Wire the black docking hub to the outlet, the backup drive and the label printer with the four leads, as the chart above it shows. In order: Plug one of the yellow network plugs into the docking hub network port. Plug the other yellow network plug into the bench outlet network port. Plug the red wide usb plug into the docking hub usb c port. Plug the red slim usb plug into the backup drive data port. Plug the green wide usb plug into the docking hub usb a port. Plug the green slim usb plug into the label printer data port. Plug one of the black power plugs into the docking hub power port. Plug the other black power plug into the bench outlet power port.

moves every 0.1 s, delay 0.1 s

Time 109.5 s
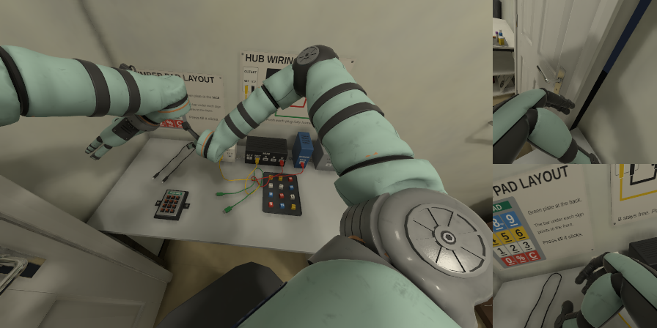C548 R455604368422558526544521587018t514518590i514560591m505537562e534529339 L418566330426550545538476589081t513510603i518411604m503410605e432514271 E468544

B499498489
B498498480
B498497472
B498495465
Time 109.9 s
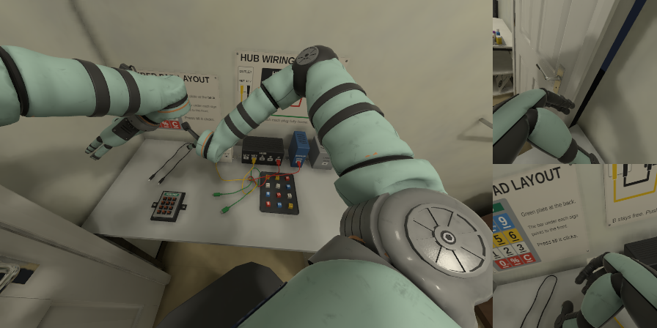C548 R455604368423558526544521587018t514518590i514560591m505537562e537529338 L418567330426551545538476589081t513510603i518411604m503410605e434514272 E468544

B497494458
B496493451
B496492445
B495491439
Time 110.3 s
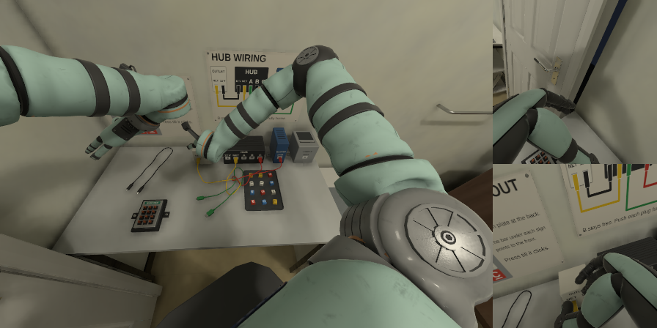C548 R455604368422558526544521587018t514518590i514560591m505537562e538529338 L418567330426551545538476589081t513510603i518411604m503410605e434514273 E468544

B494491434
B494490429
B494490425
B494490423
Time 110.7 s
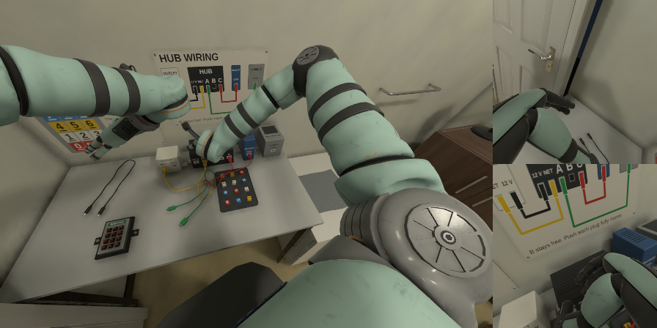C548 R455604368422558526544521587018t514518590i514560591m505537562e539529337 L418566330426551545538476589081t513510603i518411604m503410605e435514273 E468544

B494489421
B494489419
B493489419
B493489419
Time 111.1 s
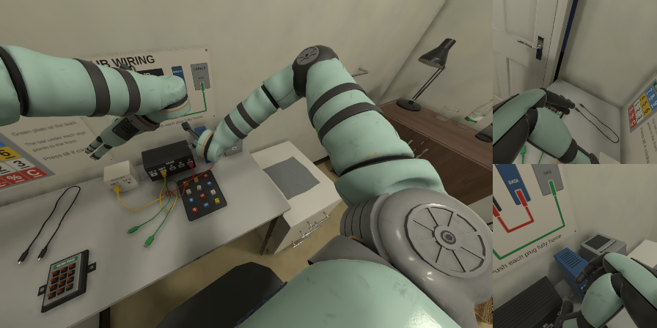C548 R455604368422558526544521587018t514518590i514560591m505537562e539529337 L418567330426551545538477589081t513510603i518411604m503410605e435514273 E468544

B493489421
B494489422
B494490425
B494490429
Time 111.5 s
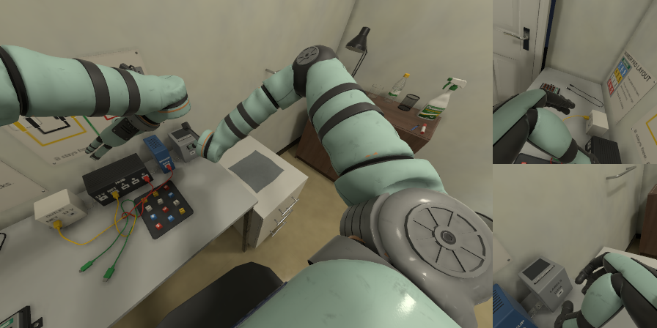C548 R454604368422558526544521587018t514518590i514560591m505537562e538529338 L418566330426550545538477589081t513510603i518411604m503410605e434514273 E468544

B495491433
B495492438
B495492443
B496493449
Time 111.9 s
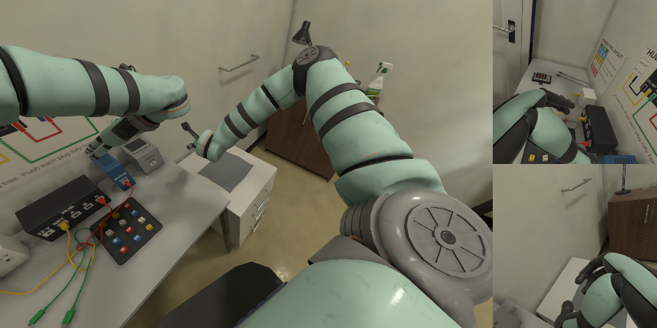C548 R454604368422558526544521587018t514518590i514560591m505537562e537529338 L418567330426551545538477589081t513510603i518411604m503410605e434514272 E468544

B497494456
B497495464
B498496471
B499497478
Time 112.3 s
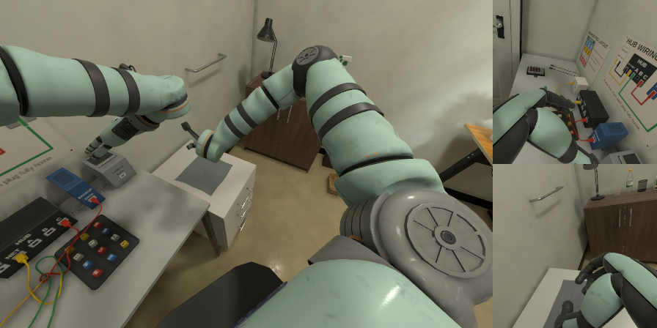C548 R454604368422558526544521587018t514518590i514560591m505537562e535529338 L418566330426551545538477589081t513510603i518411604m503410605e432514272 E468544

B499498486
hold
hold
hold
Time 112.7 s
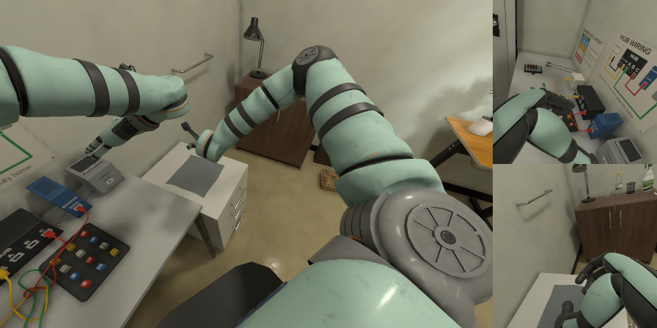C548 R454604368422558526544521587018t514518590i514560591m505537562e534529338 L418566330426551545538477589081t513510603i518411604m503410605e432514271 E468544

hold
hold
hold
E506499
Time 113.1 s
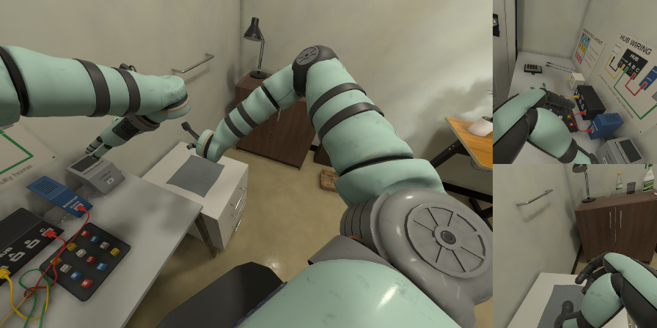C548 R455604368422558526544521587018t514518590i514560591m505537562e534529339 L418566330426551545538477589081t513510603i518411604m503410605e432514271 E468544

E526497
E556494
E589491
E617488
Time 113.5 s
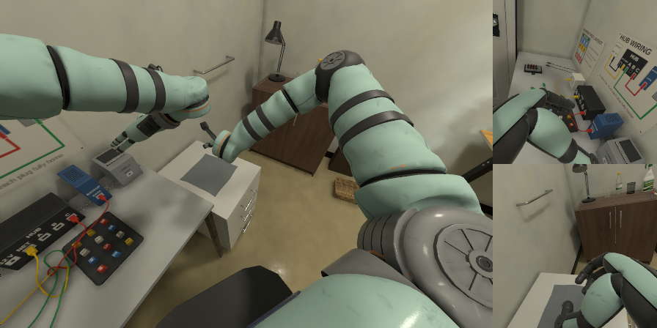C547 R483604374429558541561521577018t514518590i514560591m505537562e555529329 L440567344437551559555476580081t513510603i518411604m503410605e442514283 E480543

E636487
E643486
E636487
E617488
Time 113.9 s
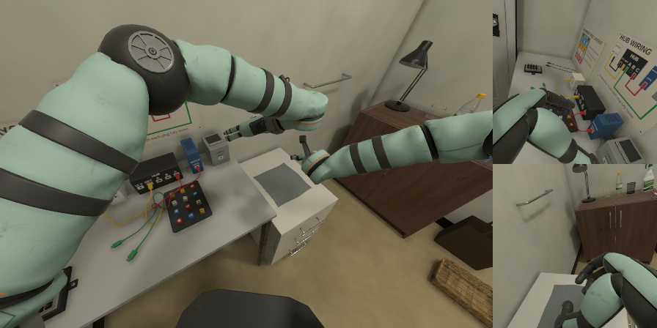C544 R567605357465558574594521529018t514518590i514560591m505537562e601530279 L514568357481551584591477535081t513510603i518411604m503410605e482515306 E514540

E587491
E552495
hold
hold
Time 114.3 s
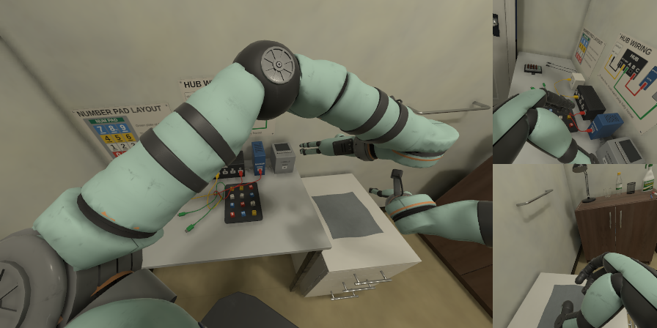C541 R602606331488558581598521500018t514518590i514560591m505537562e611531247 L552569347507551586597476506081t513510603i518411604m503410605e505516308 E532538

hold
hold
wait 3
Li499500500m500506500
Li498500500m500528495
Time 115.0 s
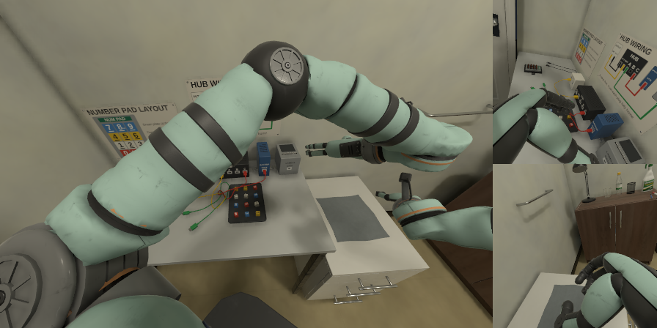C541 R603606330489558581598521499018t514518590i514560591m505537562e611531246 L553569346508551586597476505081t513510603i518411604m503412605e506516308 E532538

Li496500500m501547477
Li496500500m502542464
Lm503523467
hold
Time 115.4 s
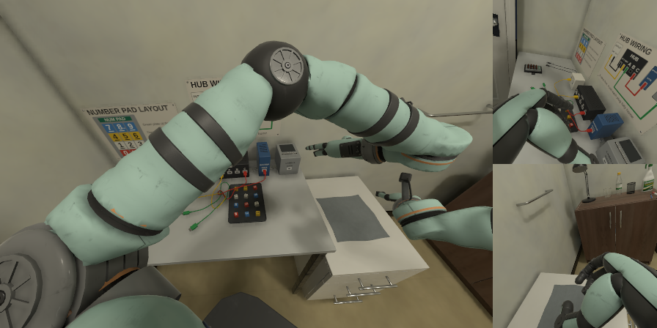C541 R603606330489558581598521499018t514518590i514560591m505537562e611531246 L553569346508551586597476505061t513510603i513412604m505462572e506516308 E532538

Lm500502493
Lm500501495
L498499501500501500500t500498501i500503501
L499499505500504500500t500492501i500508499
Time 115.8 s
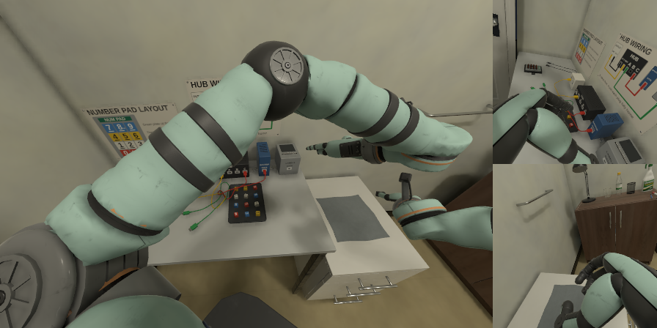C541 R603606330489558581598521499018t514518590i514560591m505537562e611531246 L553569347508551586597477504059t513510603i513413605m505464563e506516308 E532538

L501500510500507501500t500490498i500512493
L502502516500511502500t500488494i500512489
L503503521500514503500t500492494i500510488
L504504523500516503500i500510493
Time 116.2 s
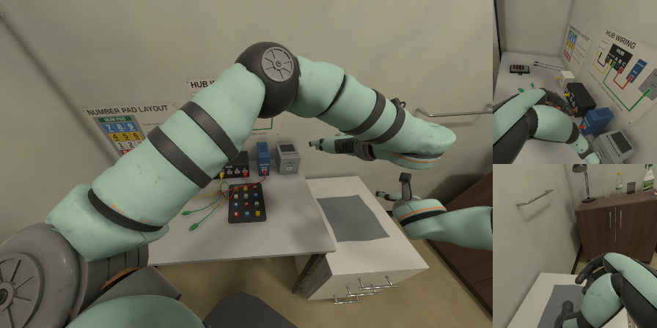C541 R603606330489558581598521499018t514518590i514560591m505537562e611531246 L555570354520551583597480489033t516492603i513430595m505464562e503517312 E532538

L504505524500518503500t497503492i501510497
L504506523499519503500
L503507522499518503500t499500488
L502508520500518504500t500493492
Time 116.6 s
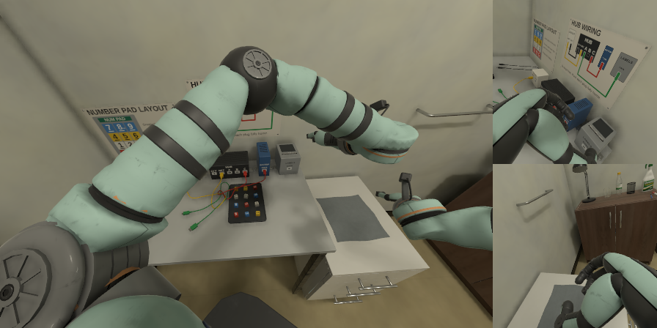C541 R603606330489558581598521499018t514518590i514560591m505537562e611531245 L558573364539554575592484463029t513494595i514439592m505464562e497519319 E532538

L502508519500518504500t500489495
L502509517499518504500
L501509516499518504500i501507498m500500499
L500509514500518505500t500503500i500500499m500499500
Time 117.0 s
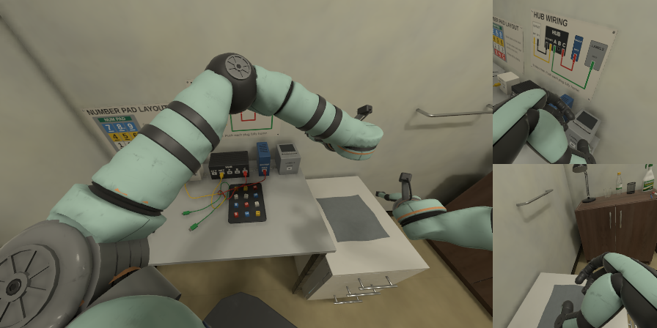C541 R603606330489558581598521499018t514518590i514560591m505537562e611531245 L560578371554558561579490440018t513483591i514441591m505464562e489521325 E532538

L499510513500518505500t501499500i500499500e486504510
L498512512499518505500t500498500i499497501m500500501
L498512510499518505500t500497500
L497512508499517505500
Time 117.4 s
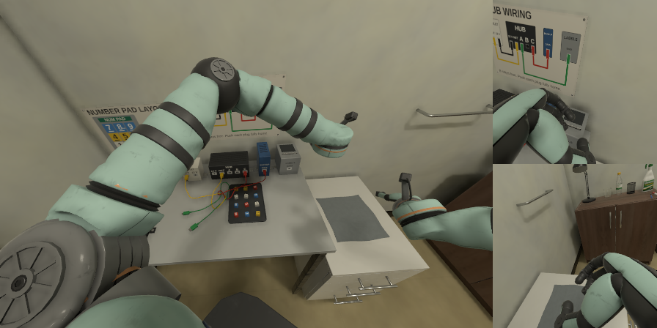C541 R603606330489558581598521499018t514518590i514560591m505537562e611531245 L561584377563563545560495420018t514482591i514440592m505463563e482523330 E532538

L496512508499517505500
L495513506499518505500
L494513505500518505500
L492514503500517505500
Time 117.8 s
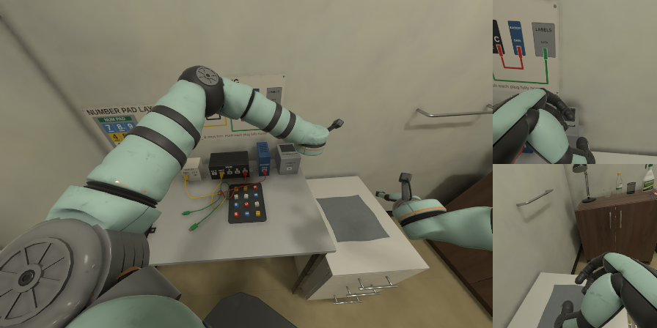C541 R603606330489558581598521499018t514518590i514560591m505537562e612531245 L559591379567569526537499407017t514482591i514440592m505463563e474527334 E532538

L492515502499517506500
L491516501499517506500
L490516500500517505500
L489515499500518505500
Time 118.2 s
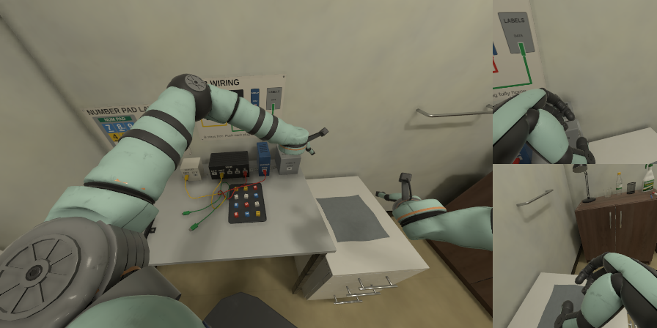C541 R603606330489558581598521499018t514518590i514560591m505537562e612531245 L556599379565575508512501401017t514482591i514440592m505463563e467531337 E532538

L488516498499518506500
L487516498499517506500
L486517496500517505500
L485517495500517505500
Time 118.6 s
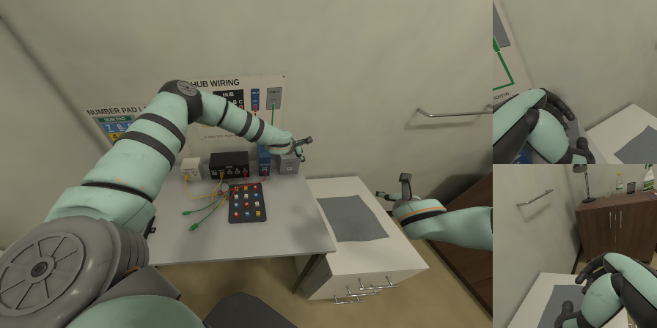C541 R603606330489558581598521499018t514518590i514560591m505537562e612531245 L550607378558581491485500401017t514482591i514440592m505463563e461533338 E532538

L484517494499518505500
L482517494499518505500
L481517493499517505500
L481517492499517505500
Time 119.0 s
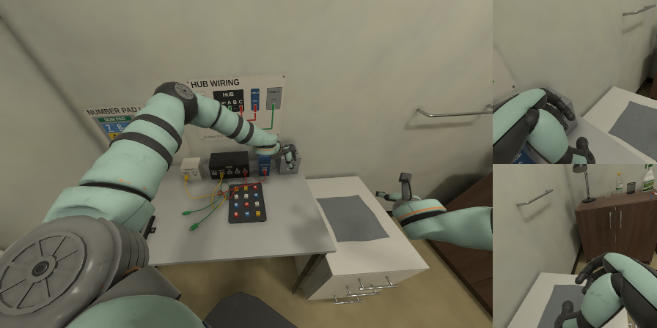C541 R603606330489558581598521499018t514518590i514560591m505537562e612531245 L542616375547585476459497409017t514482591i514440592m505463563e460533338 E532538

L480517491499518505500
L478517490499518504500
L477517489499518504500
L475517489499518504500
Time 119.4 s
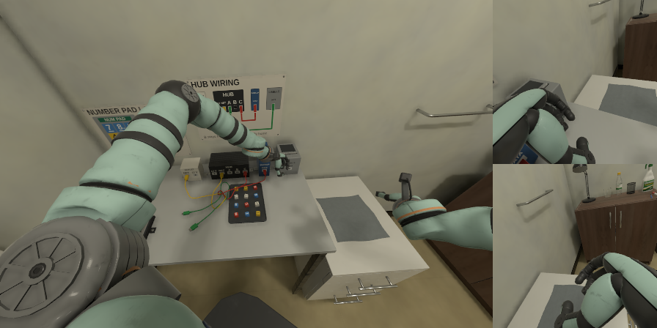C541 R603606330489558581598521499018t514518590i514560591m505537562e612531245 L532624371533587464436493424017t514482591i514440592m505463563e461533338 E532538

L475516489499518504500
L474515488498518503500
L473513488498518503500
L472509487498518503500e493509502
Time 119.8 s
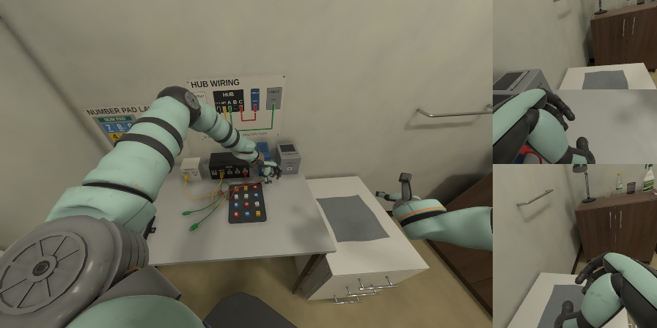C541 R603606330489558581598521499018t514518590i514560591m505537562e612531245 L520631366517587455418488445017t514482591i514440592m505463563e459536339 E532538

L471506487497518502500
L470505487497518502500
L469505487497518502500
L470504487496518501500
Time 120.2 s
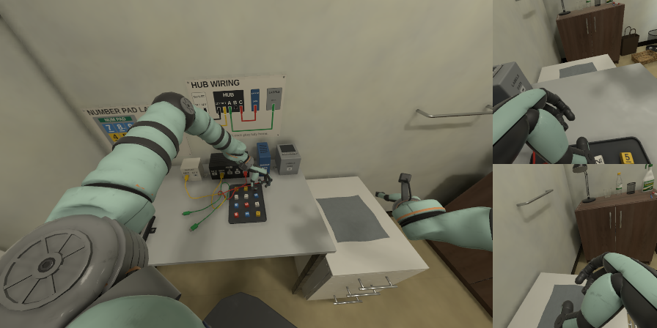C541 R603606330489558581598521499018t514518590i514560591m505537562e612531245 L507635361501586449406483470017t514482591i514440592m505463563e455539340 E532538

L469504487496517501500
L468504487495517501500
L468505487495518501500
L468505487494518500500
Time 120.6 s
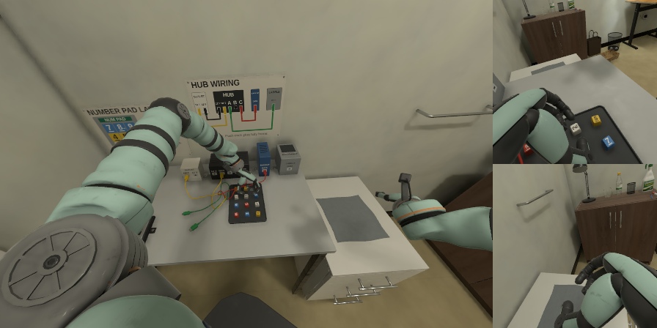C541 R603606330489558581598521499018t514518590i514560591m505537562e612531245 L492637355486582445402481497017t514482591i514440592m505463563e451543340 E532538

L467505487494517500500
L467505488494517500500
L468505488493517500500
L468506488492517500500
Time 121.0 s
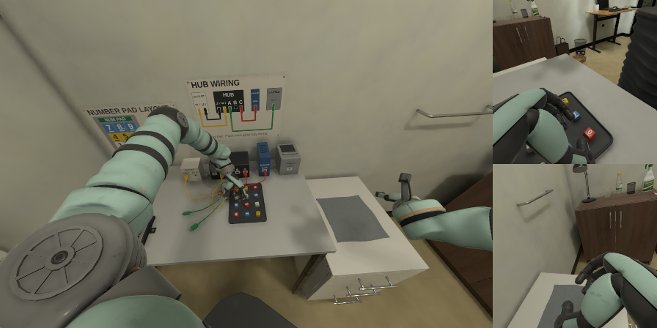C541 R603606330489558581598521499018t514518590i514560591m505537562e612531245 L477640350472577442405483525017t514482591i514440592m505463563e449548341 E532538

L468506488492517500500
L468506488492516499500
L469506489491516499500e496523499
L470506490491516500500e498525499
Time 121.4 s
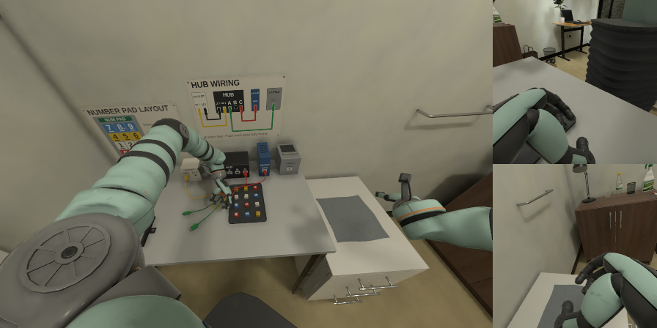C541 R603606330489558581598521499018t514518590i514560591m505537562e612531245 L462643346458570442414490550017t514482591i514440592m505463563e447556340 E532538

L471506491491515500500
L475505491492513500500
L479505492493511501500
L484503494494509500500
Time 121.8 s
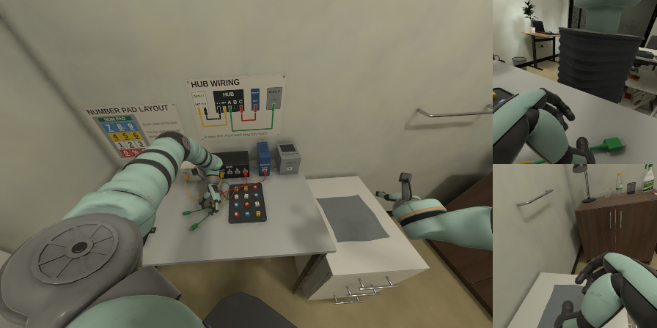C541 R603606330489558581598520499018t514518590i514560591m505537562e612531245 L450646343447562443426497567017t514482591i514440592m505463563e447565339 E532538

L489501495496506500500
L494500497
L498499498500502500500
L501498498500501500500
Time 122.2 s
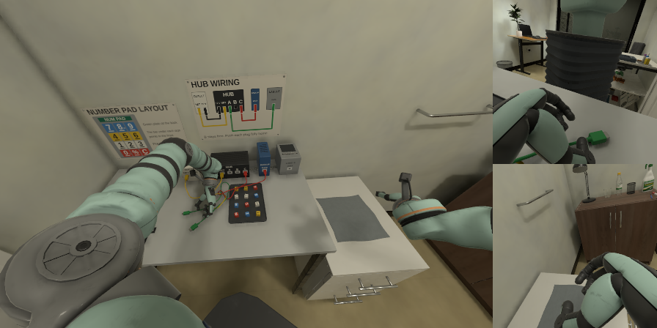C541 R603606330489558581598520499018t514518590i514560591m505537562e612531245 L447647342443560444430500571017t514482591i514440592m505463563e448567339 E532538

hold
hold
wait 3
L502498497
hold
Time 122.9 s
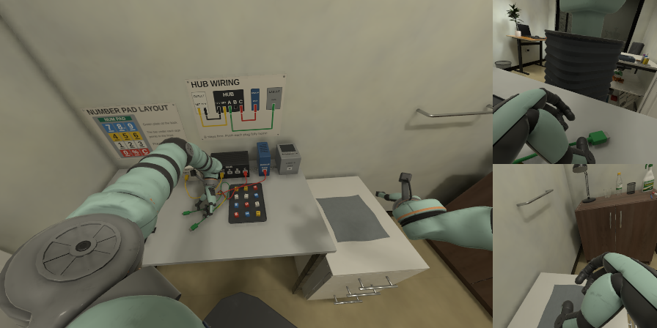C541 R603606330489558581598520499018t514518590i514560591m505537562e612531245 L447647342443560444430500571017t514482591i514440592m505463563e448567339 E532538

hold
L495504491
L489511483500501500500
L486515480
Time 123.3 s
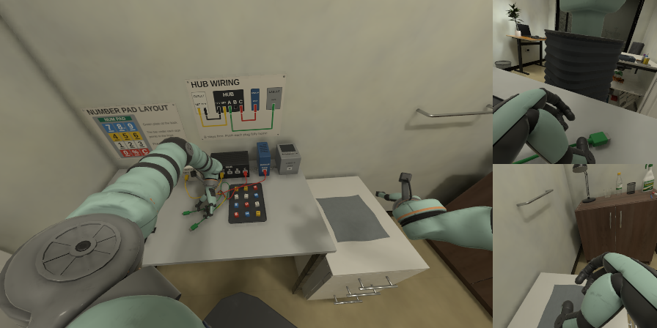C541 R603606330489558581598521499018t514518590i514560591m505537562e612531245 L446649339443560444430500571017t514482591i514440592m505463563e446567339 E532538

L487517480
L491516486
L495512493
L498506497
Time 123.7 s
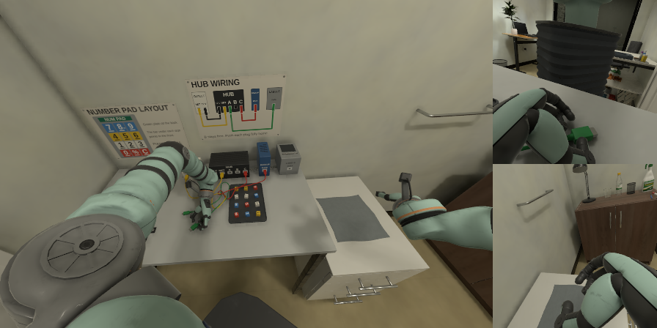C541 R603606330489558581598520499018t514518590i514560591m505537562e612531245 L441657333443560444430500572017t514482591i514440592m505463563e445572338 E532538

hold
hold
hold
Lt500498500i500503500
Lt500495500i500505500
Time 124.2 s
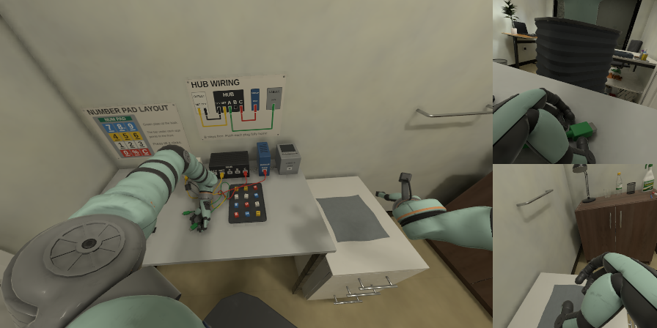C541 R603606330489558581598521499018t514518590i514560591m505537562e612531246 L441658333443560444430500572017t514482591i514441592m505464563e445572338 E532538

hold
Li501505500
Lt500501500i501505500
Lt499503500i500505500
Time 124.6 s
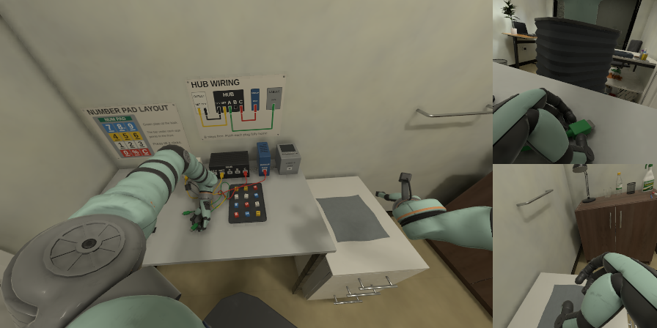C541 R603606330489558581598521499018t514518590i514560591m505537562e612531246 L441658333443560444430500572010t515478591i515447592m505464563e445572338 E532538

Li500505500
Li500505500
Li501505500
Li501505500
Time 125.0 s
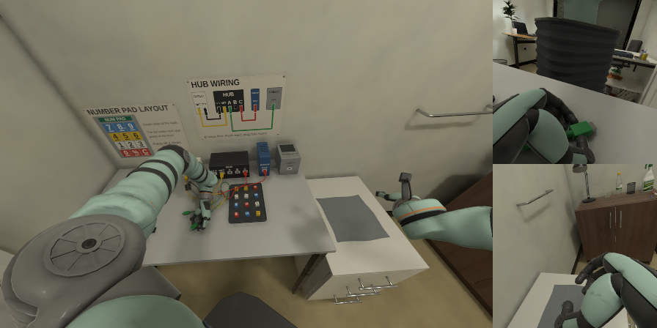C541 R603606330489558581598521499018t514518590i514560591m505537562e612531246 L441658333443560444430500572010t514480591i515452592m505464563e445572338 E532538

Lt500497499i501503498
Lt500491497i501506495m500500498
Lt501486495i502510492m500500497
Lt501487495i502512492
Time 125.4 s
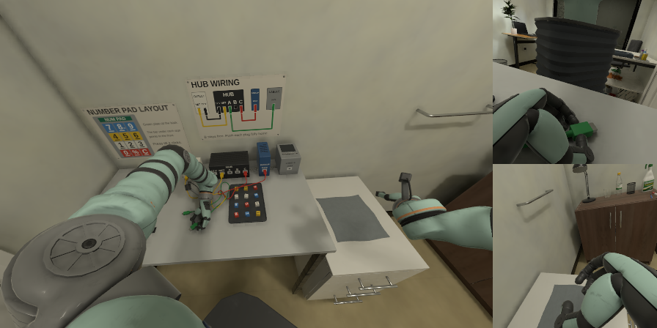C541 R603606330489558581598521499018t514518590i514560591m505537562e612531246 L441658333443560444430500572007t515477591i515452592m505463562e445572338 E532538

Li503513491m500500497
L500496499
L500492498m500500497
L500488498t500491494i503512492
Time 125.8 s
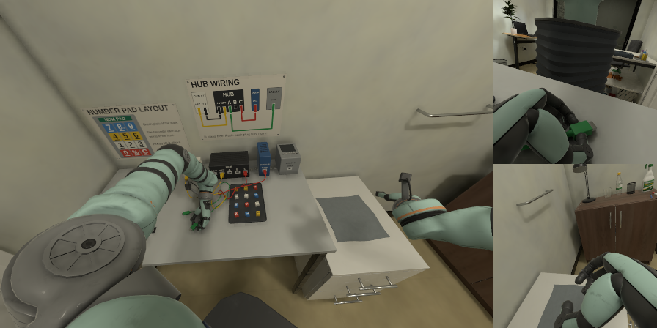C541 R603606330489558581598521499018t514518590i514560591m505537562e612531245 L441656332443560444431500572007t515477591i515452592m505463559e444570338 E532538

L500485499t499493496i502510494m500500497
L500485499t500490495i502513494
L500486498m500500498
L500491498t500492496i501511494m500500498
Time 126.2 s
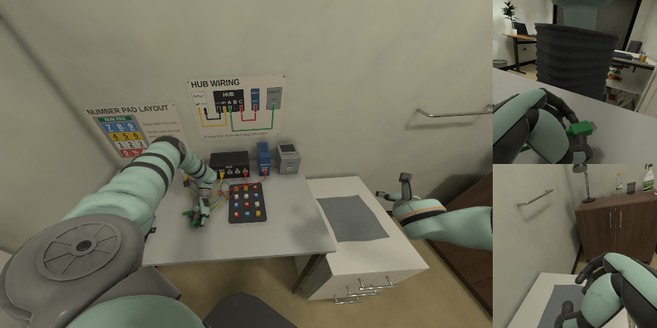C541 R603606330489558581598520499018t514518590i514560591m505537562e612531245 L441651332443560445431500572006t515476591i518452593m505462556e443564339 E532538

Lt500493497i499510495m500500498
Lm500500498
Lm500500498
Li502511494
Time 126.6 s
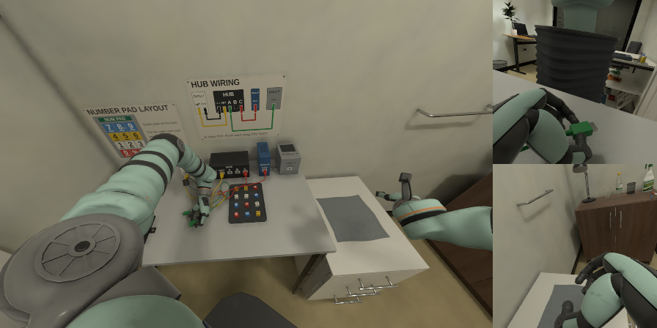C541 R603606330489558581598520499018t514518590i514560591m505537562e612531245 L441650332443560444430500572006t514476591i516452594m505462553e443564339 E532538

hold
L501493501
L502486506500498501500
L504479511499494501500
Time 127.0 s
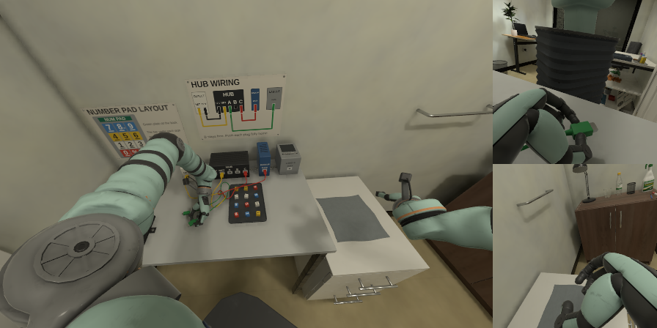C541 R603606330489558581598520499018t514518590i514560591m505537562e612531245 L441648334443560444429500571006t514476591i516452594m505462553e442562339 E532538

L505474515498490501500
L506475519498487501500e489500498
L506480520498484501500t502491495i502513492e486508496
L504486518499481501500t502490495i502514492e489511497
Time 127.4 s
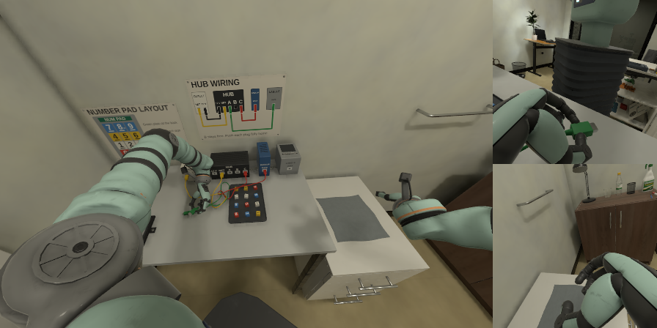C541 R603606330489558581598521499018t514518590i514560591m505537562e612531245 L444638342454558432417501556006t514476591i515452594m505462553e438561339 E532538

L504492516499481500500t502488494i503515491e492515496
L504495514499481500500t501487493i504516490e491518495
L503497513499481500500t501485492i504517488e492518495
L503498512499481500500e494516495
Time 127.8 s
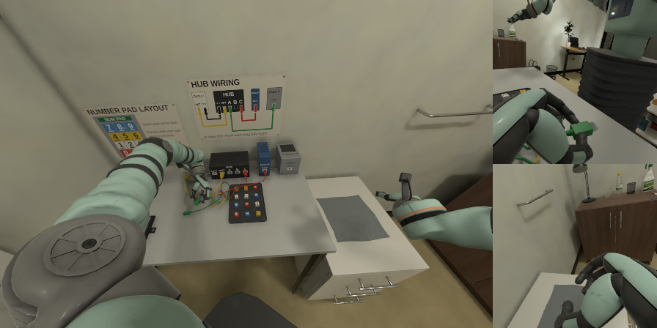C541 R603606330489558581598520499018t514518590i514560591m505537562e612531245 L446636349476556421405501530006t515476591i515452594m505462553e434567337 E532538

L503498511500481499500e493512495
L503498510500482499500
L503499509500482500500
L503499509500481500500
